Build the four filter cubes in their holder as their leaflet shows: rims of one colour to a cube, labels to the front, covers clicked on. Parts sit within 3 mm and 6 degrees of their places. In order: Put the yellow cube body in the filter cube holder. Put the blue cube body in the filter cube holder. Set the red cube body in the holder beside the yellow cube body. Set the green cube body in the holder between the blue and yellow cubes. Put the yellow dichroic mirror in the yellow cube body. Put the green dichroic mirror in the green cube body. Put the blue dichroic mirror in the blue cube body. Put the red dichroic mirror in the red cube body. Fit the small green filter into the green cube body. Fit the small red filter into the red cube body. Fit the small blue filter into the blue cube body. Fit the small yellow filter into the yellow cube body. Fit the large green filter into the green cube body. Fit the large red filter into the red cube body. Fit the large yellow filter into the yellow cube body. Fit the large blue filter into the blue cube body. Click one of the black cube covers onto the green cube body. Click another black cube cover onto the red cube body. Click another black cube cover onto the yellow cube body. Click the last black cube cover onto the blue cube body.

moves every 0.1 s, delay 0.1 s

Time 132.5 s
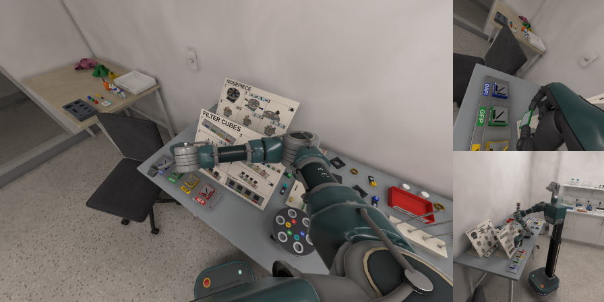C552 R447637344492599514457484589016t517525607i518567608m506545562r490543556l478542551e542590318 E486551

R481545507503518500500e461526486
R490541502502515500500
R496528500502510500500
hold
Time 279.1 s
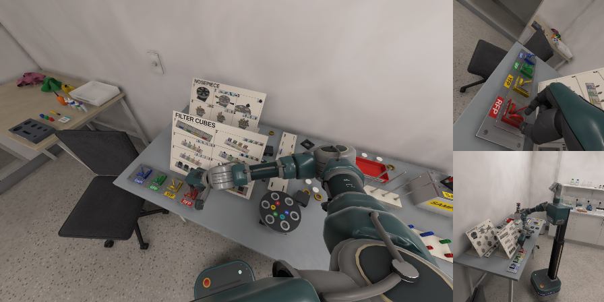C552 R467649320490599504413489548007t515533625i515564625m507545568r490541561l478540554e574587311 E486551

R502442500499499499500m500499504r501498503e505465511
R503440500m500500502r500499503l501499503e506463509
R504439501i500499500m500500502e506463507
R505440502500499499500r500501501l500500501e508463505
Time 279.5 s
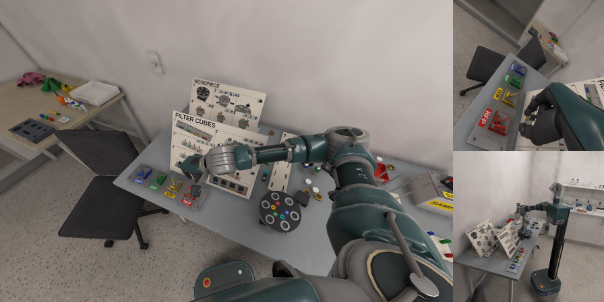C552 R468626320491600503412490547005t515533624i515562625m506543573r490539565l479539559e576572315 E486551

R507440503r500501501e509464502
R511441505499499499500e510462499
R514442506499499499500
R521446509499499499500
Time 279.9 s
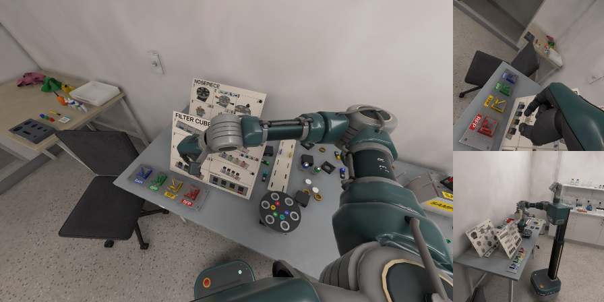C552 R472602322492600503412491546005t515533624i515561625m506543574r490540566l479539560e580557315 E486551

R527449512500499499500
R537463517500499499500
R545477520500499499500
R551490523499499499500e537500468
